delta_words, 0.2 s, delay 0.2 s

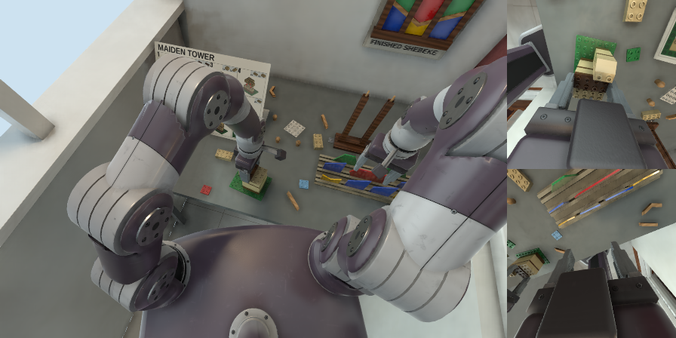R 321 570 295, 0 100 1, 85 0 -53, 71. L -10 684 362, 0 100 0, 44 0 90, 63. Base. Camera 789, 0 88 47, 100 0 0

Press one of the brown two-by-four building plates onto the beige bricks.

R right 0 tipaway 0 L away 1 tipaway 0 open 14
